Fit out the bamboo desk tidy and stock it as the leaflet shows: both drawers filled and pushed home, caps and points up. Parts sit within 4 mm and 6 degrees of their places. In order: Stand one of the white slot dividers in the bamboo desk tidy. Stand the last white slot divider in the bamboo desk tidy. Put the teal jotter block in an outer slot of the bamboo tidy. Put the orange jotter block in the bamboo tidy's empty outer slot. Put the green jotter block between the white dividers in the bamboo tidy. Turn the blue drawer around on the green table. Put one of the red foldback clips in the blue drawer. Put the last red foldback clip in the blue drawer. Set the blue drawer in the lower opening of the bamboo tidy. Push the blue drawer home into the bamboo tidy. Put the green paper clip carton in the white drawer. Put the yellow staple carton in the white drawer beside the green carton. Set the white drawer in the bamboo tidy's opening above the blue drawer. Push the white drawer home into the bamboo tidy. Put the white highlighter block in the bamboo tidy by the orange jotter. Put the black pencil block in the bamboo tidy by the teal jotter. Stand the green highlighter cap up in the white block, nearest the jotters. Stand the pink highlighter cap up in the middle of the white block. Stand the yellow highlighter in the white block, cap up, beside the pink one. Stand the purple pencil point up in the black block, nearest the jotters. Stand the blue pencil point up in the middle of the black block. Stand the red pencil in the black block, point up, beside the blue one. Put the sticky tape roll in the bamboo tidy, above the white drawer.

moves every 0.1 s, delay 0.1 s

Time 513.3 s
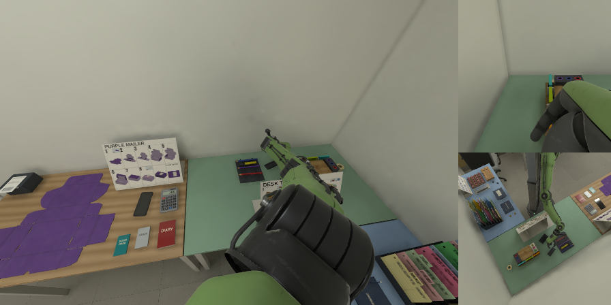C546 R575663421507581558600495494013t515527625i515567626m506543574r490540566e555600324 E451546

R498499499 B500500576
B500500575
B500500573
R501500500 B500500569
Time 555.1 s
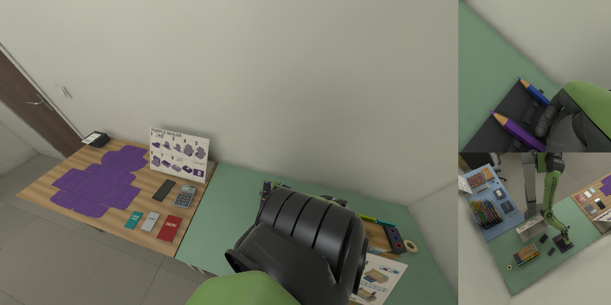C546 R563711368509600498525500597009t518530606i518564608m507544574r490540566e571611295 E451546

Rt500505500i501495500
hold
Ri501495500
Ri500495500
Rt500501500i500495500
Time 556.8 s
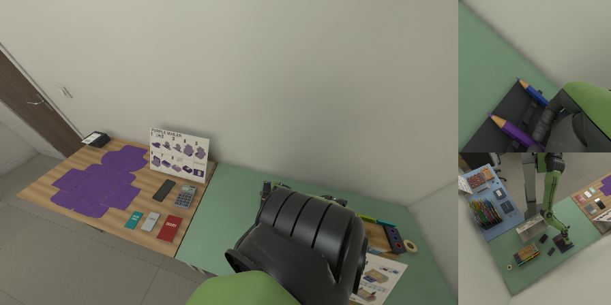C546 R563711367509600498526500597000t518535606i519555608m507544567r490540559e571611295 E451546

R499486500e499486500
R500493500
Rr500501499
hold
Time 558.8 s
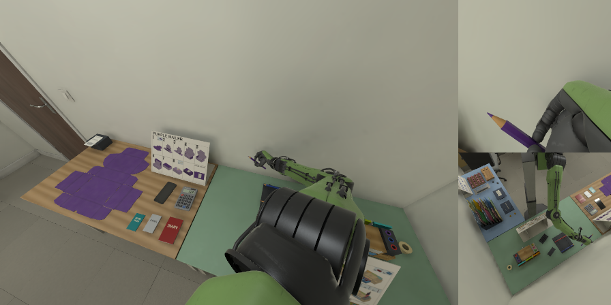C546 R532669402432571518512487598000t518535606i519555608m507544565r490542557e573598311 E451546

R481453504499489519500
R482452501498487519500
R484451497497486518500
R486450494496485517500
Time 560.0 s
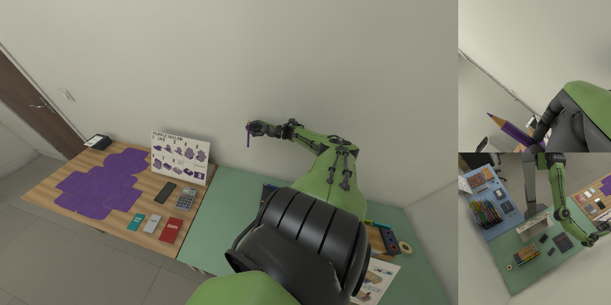C546 R517609393410511458458499591000t518535606i519556608m507544565r490542557e573578325 E451546

hold
hold
hold
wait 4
R499500499t500503499i501495497 B500500498
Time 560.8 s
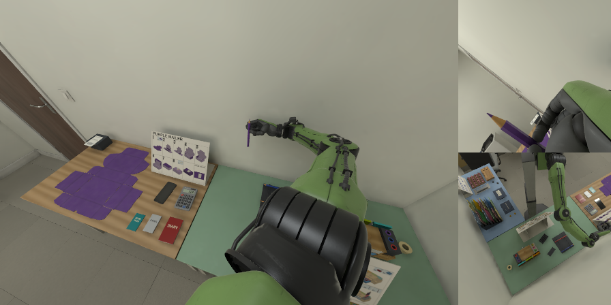C546 R517607392411509456455500590000t518535606i519556608m507544565r490542557e573578325 E451546

B500500492
R500500499 B500500483
B500500473
R502500499 B500500463
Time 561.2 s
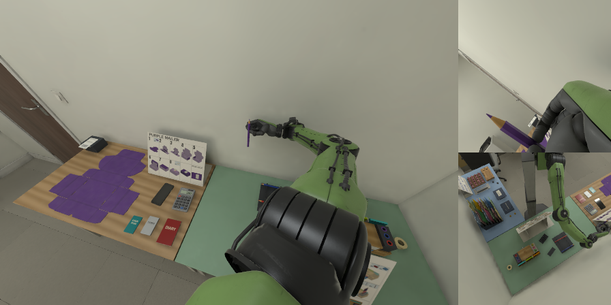C546 R517607392411509455455500589000t518535606i519555608m507544565r490542557e572578326 E451546

B500500455
R502500500 B500500448
B500500441
B500500435
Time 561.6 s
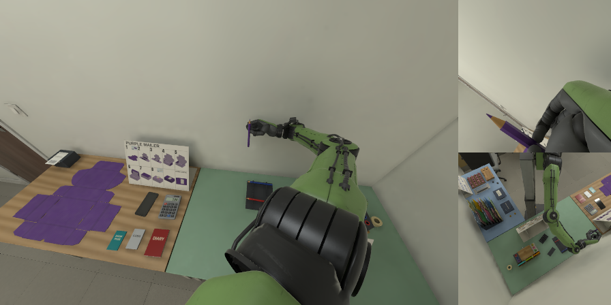C546 R517607392411509456456500590000t518535606i519555608m507544565r490542557e571578327 E451546

B500500430
B500500426
R501499499 B500500423
B500500421
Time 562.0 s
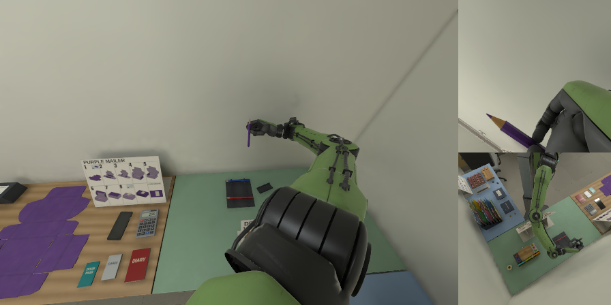C546 R518607392411509456456500590000t518535606i519555608m507544565r490542557e570578327 E451546

B500500419
B500500420
B500500421
B500500423
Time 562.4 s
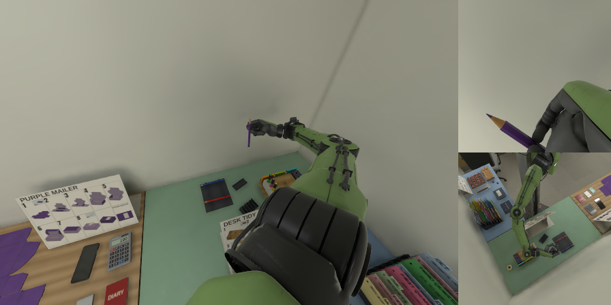C546 R518607392411509456455500590000t518535606i519555608m507544565r490542557e570578327 E451546

B500500426
B500500431
B500500436
B500500443
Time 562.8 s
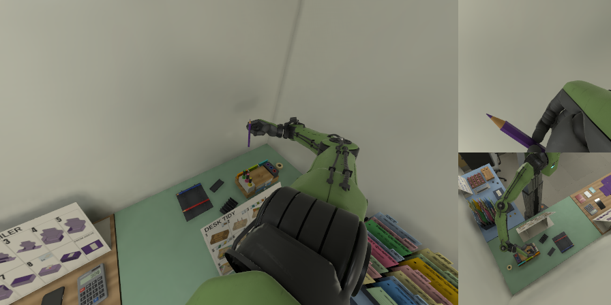C546 R518607392411508456455500590000t518535606i519555608m507544565r490542557e570578327 E451546

R498500500 B500500451
B500500458
B500500466
B500500475
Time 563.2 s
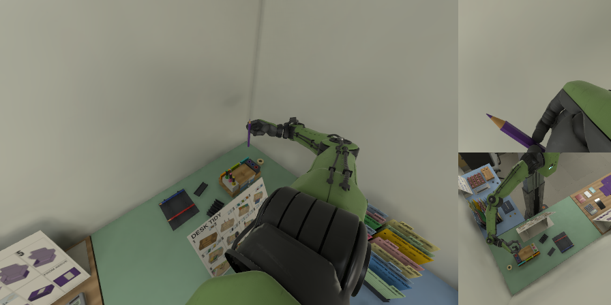C546 R517607392411509456456500590000t518535606i519555608m507544565r490542557e571578326 E451546

R498500499 B500500484
R497499499
hold
hold
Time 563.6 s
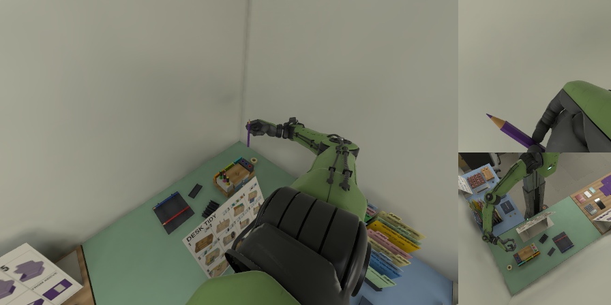C546 R517607392411508456455500589000t518535606i519555608m507544565r490542557e573578325 E451546

hold
hold
hold
R499504509501506500500
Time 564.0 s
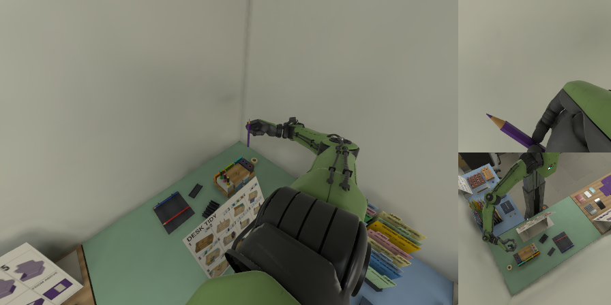C546 R517607392411508455455500589000t518535606i519555608m507544565r490542557e573578325 E451546

R498509521501512500500
R499514532501519501500
R500518540500524501500
R501522544499527501500
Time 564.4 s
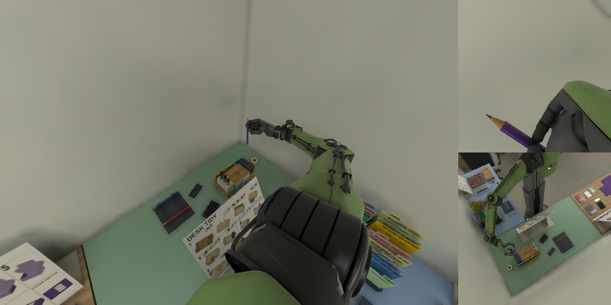C546 R516612403403508476475498597000t518535606i519555608m507544565r490542557e571582325 E451546

R503523542498527500500
R503519532497521500500
R501513521497514500500
R501507511498508500500
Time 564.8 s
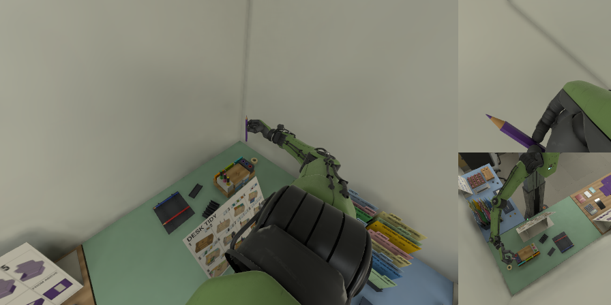C546 R517620420401507509509502600000t518535606i519555608m507544565r490542557e566591324 E451546

hold
hold
R499500500
hold
R499503500e500503500
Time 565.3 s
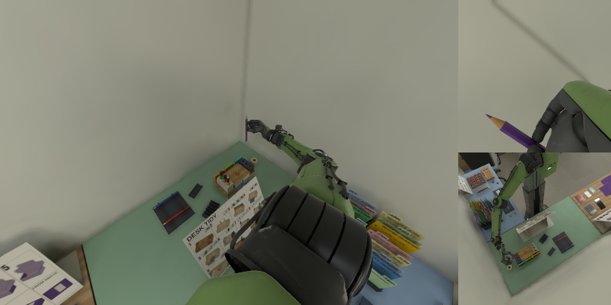C546 R518621422401507513513503599000t518535606i519555608m507544565r490542557e564592324 E451546

R500508500e500508500
R500514500e500514500
R500519500e500519500
R500524500e499523500
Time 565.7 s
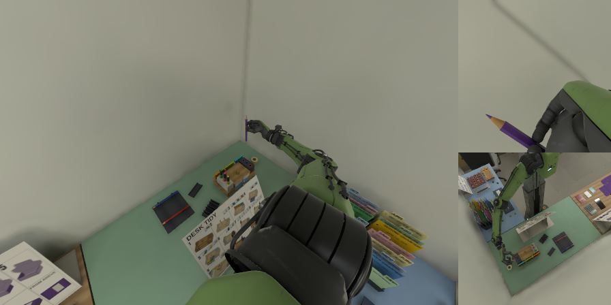C546 R518621422401507513513503599000t518535606i519555608m507544565r490542557e564593324 E451546

R500527500e498525499
R500525500e498524500
R500523501e499523500
R500522501e500522500
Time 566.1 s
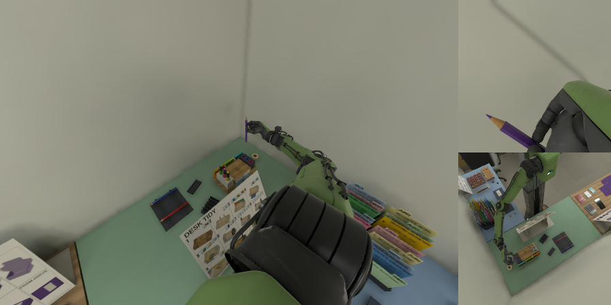C546 R518623422401507514514503599000t518535606i519555608m507544565r490542557e564593324 E451546

R499523500e500522500
R499522500e500522500
R500523501e500522500
R500523501e499522500
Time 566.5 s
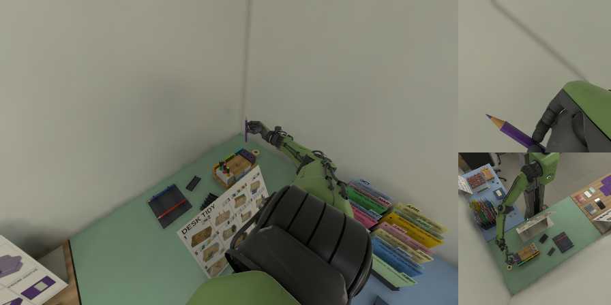C546 R517623422401507514514503599000t518535606i519555608m507544565r490542557e564594324 E451546

R500522501e500522500
R500521500e500521500
R500522500e500522500
R500522501e500522500
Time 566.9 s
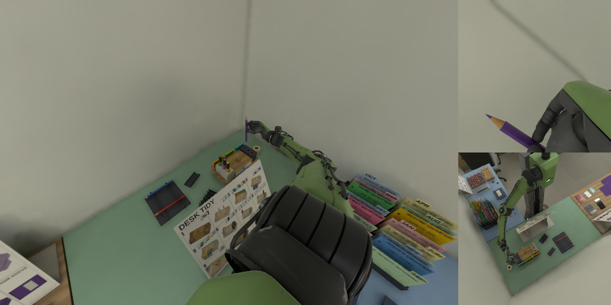C546 R518623422401507514514503599000t518535606i519555608m507544565r490542557e564593324 E451546

R499519501e501520501
R499514501e502516501
R500508500e501509501
hold
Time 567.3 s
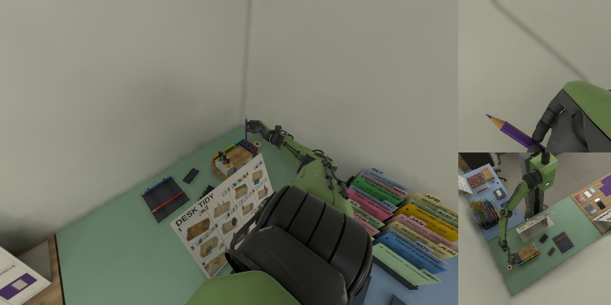C546 R517622422401507513514503599000t518535606i519555608m507544565r490542557e564593324 E451546

hold
hold
hold
hold
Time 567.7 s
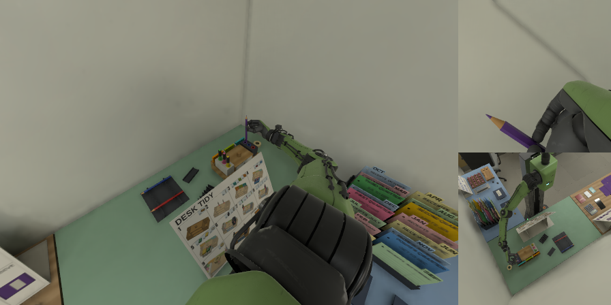C546 R518621422401507513513503599000t518535606i519555608m507544565r490542557e564592324 E451546

R501500499502499504500
R502500498504499508500
R501501498503499507500
hold
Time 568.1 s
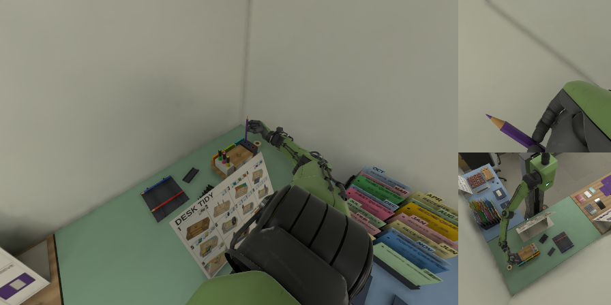C546 R518621422401500512512500599000t518535606i519555608m507544565r490542557e561594325 E451546

hold
hold
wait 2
R501500500
hold
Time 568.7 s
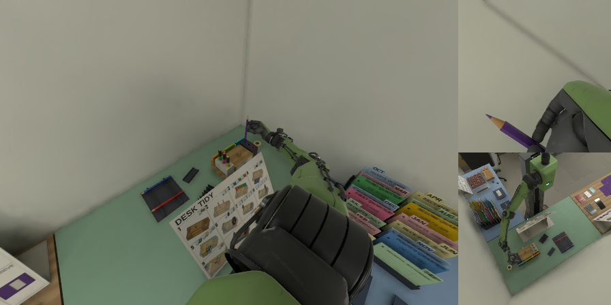C546 R518621421401499512512500599000t518535606i519555608m507544565r490542557e560595325 E451546

hold
hold
hold
R500503500
R500505500
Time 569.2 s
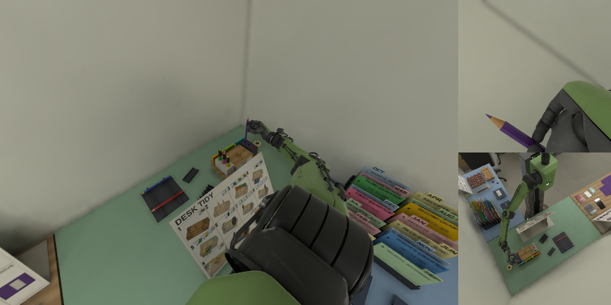C546 R518621421401499512512500599000t518535606i519555608m507544565r490542557e560595325 E451546

R500505500
hold
hold
hold
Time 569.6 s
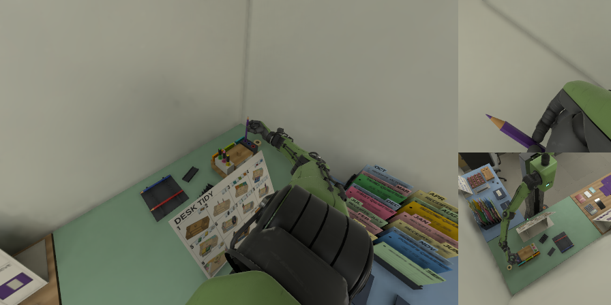C546 R519621421401499512512500599000t518535606i519555608m507544565r490542557e560595325 E451546

hold
hold
R499501500
R499505500e500504500
R500508500e499507500
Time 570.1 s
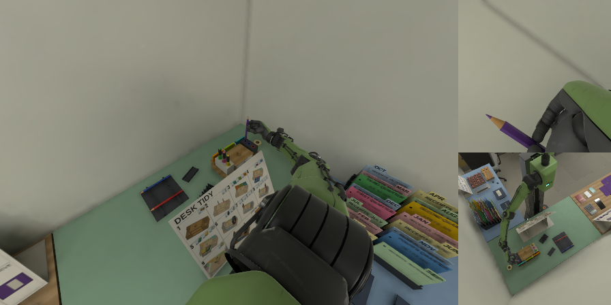C546 R518621421401499512512500599000t518535606i519555608m507544565r490542557e560595325 E451546

R500506500
hold
hold
hold
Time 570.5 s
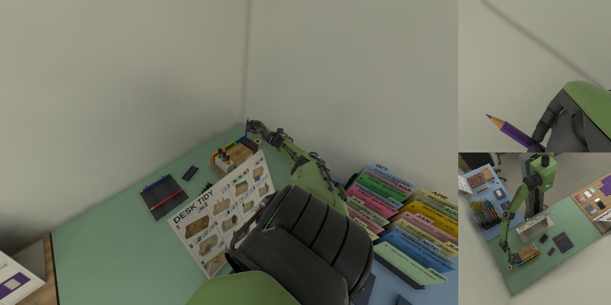C546 R518621421401499512512500599000t518535606i519555608m507544565r490542557e560595325 E451546

hold
hold
R500504500e501503500
R500511500e501511500
